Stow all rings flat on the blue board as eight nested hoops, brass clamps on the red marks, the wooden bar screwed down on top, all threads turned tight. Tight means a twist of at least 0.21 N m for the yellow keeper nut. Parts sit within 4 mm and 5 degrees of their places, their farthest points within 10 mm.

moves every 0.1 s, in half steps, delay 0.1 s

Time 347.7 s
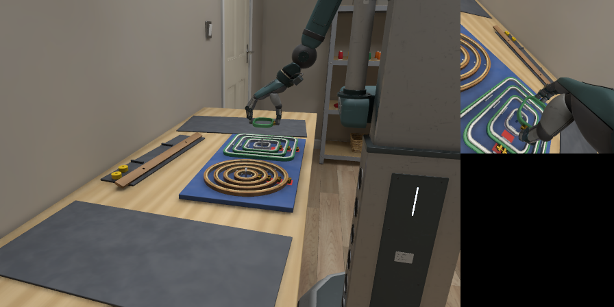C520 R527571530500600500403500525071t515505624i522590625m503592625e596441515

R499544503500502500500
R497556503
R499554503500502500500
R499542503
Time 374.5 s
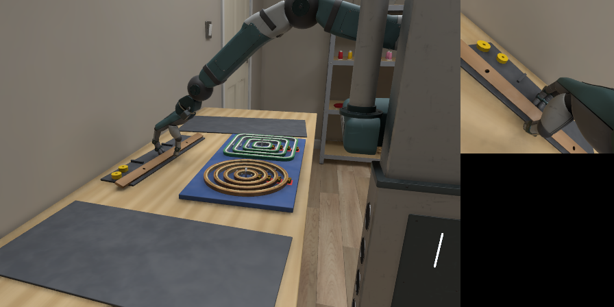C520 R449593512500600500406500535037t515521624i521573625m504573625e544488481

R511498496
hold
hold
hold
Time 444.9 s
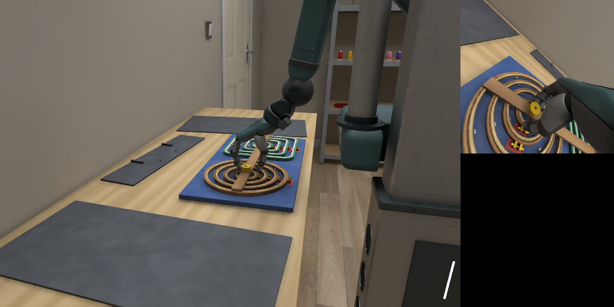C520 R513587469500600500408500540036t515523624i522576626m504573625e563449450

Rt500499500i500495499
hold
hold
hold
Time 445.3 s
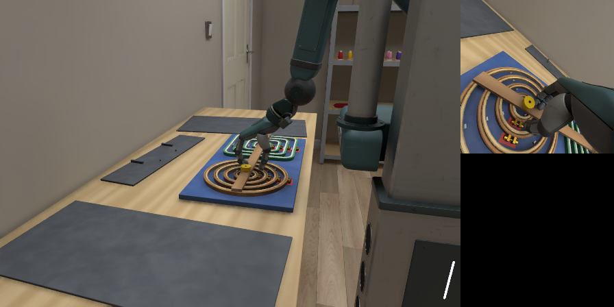C520 R514587471500600500409500542034t515522624i521571625m504571625e563449452

R478500511
R455500511500498500500
R449500475500488500500
R462498435500480500500i500501500
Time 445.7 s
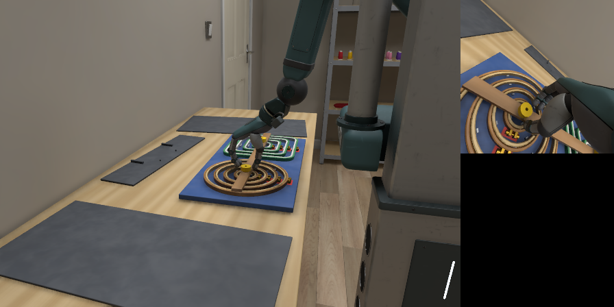C520 R508587472500600500409500541034t515522624i521570625m504571625e562451453

R499498436500486500500t504502500
R530498467t506506500
R545500521498510501500t502503500
R537500563498520501500t500501500
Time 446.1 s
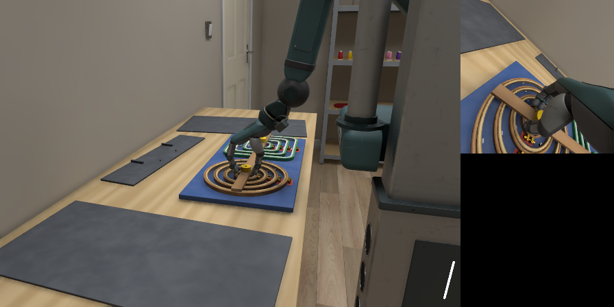C520 R510587463501600500406501533035t516522624i521571625m504572625e561450448

R504502561500516500500
R471500535500504500500i499496500
R456500481500490500500
R465500436500482500500
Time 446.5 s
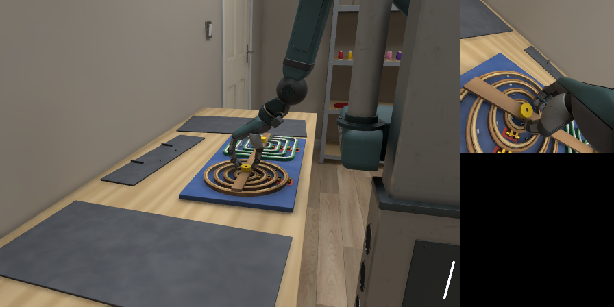C520 R509587472500600500409501541034t515523624i521572625m504571625e562450452

R498498439501484502500
R531498469500496500500t505506500
R547500522500510500500t502502500
R542500563500520500500
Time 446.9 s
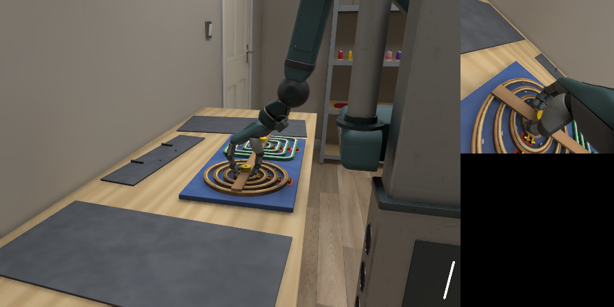C520 R508587462501600500406501533034t515522624i521571626m504571625e561450448

R515502556500516500500t499500500
R493500531i499497499m500499500
R486500508506494498500t500504499i500496499m500499500
R492500497509484496500t501509499i500495499m500498500
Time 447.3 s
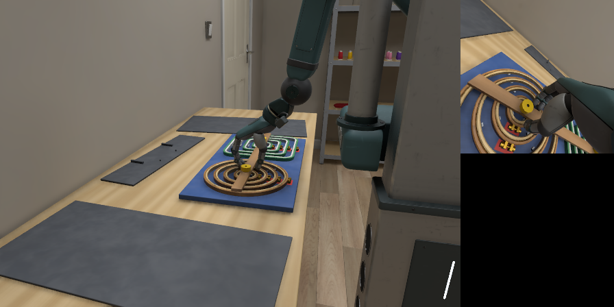C520 R511587472500600500409500541034t515523624i521572625m504572625e563450452

R494500490513478495500t500502500i500499500m500499500
R494498485516474496500t500497500
R494500483518472495500t499495501
R494500485518472495500
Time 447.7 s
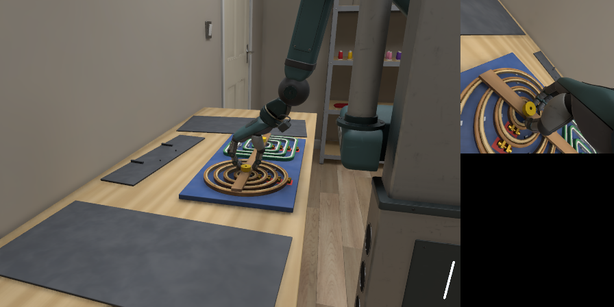C520 R510587470502599511403500525030t515525624i521570625m504570625e562450451

R494500485514476497500
R497500486512480498500
hold
R499500498502496499500
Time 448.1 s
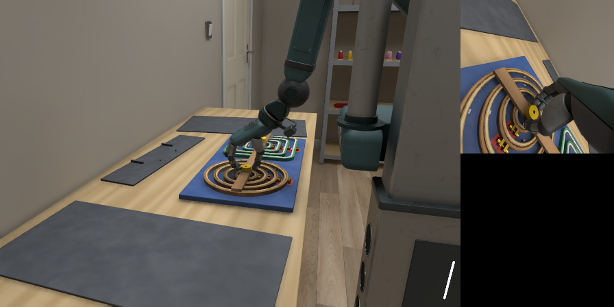C520 R509587468502598521400500508032t515523625i521570625m504570625e561450449

hold
hold
hold
R501498497
Rt500506500i500496500m500495500
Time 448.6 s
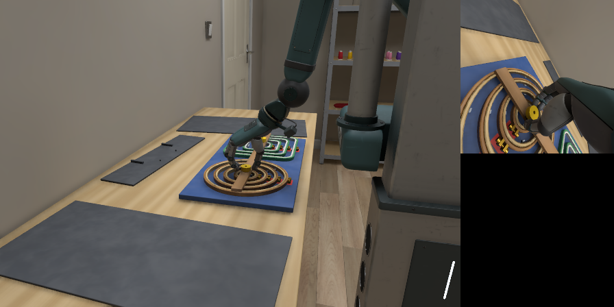C520 R509587468502598521400501508032t515523625i521570625m504570625e561450449

R499498498
Rt500506500i500496500m500495500
Rt500500499i500496500m500495500
Rt500500499i500496500m500495500
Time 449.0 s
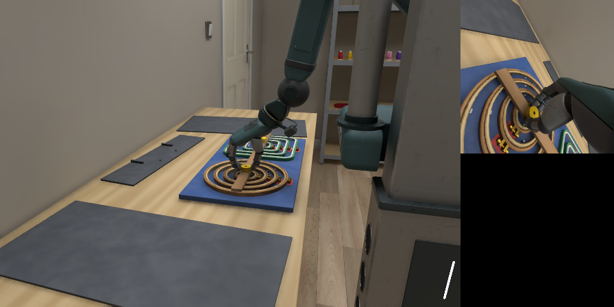C520 R509586467502598521400501508024t515527625i521566625m504565625e561450449

Ri500496500m500495500
Ri500501500m500495500
Ri500499500m500499500
Rt502514497i499492498m500497498
Rt503525493i499485495m500493496
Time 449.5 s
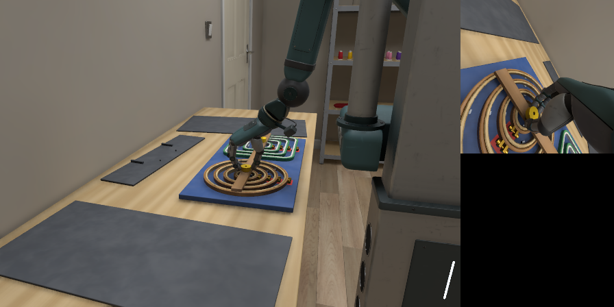C520 R509586467502598521400500508022t515525624i521564625m504561626e561450449

Rt502522494i499487496
Rt503524492i499485494
Rt504527490i499483493m501491496
hold
Rt505529489i500482493
Rt505532487i500479492m501489495
hold
R500498500498502501500
R500500500494508502500
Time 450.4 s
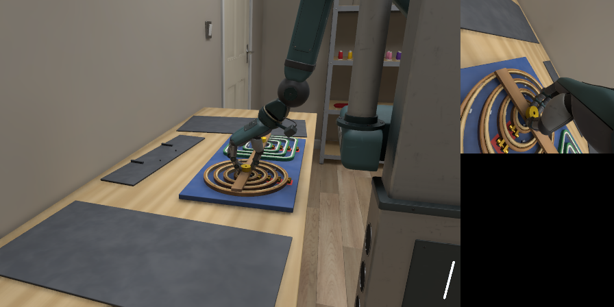C520 R509587467502598521400500508017t514528624i523562625m505560625e561450449

R500502500490514502500
R501502502486520501500
R501504502484524502500t506532486
R501504504482526505500
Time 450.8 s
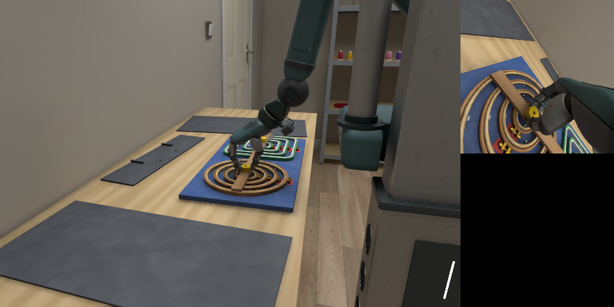C520 R509587467502599514401500517017t513528624i524561625m505560625e561450449

R501504504484526504500t509533487
R501504502490516502500
R503502501496506501500t511532487
R502502499
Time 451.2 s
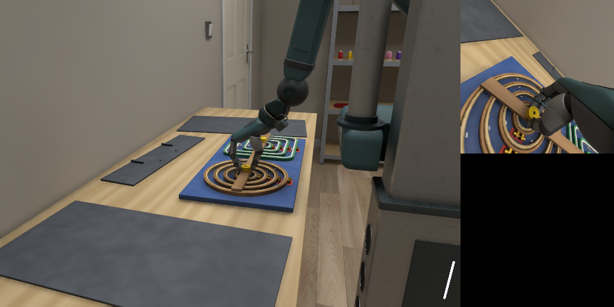C520 R509587468501600504405500532017t510528624i524560625m505561625e561450450

Rt512533487
R500502500497502499500
R501504502492512501500t513533486i496481491
R504504505487520505500
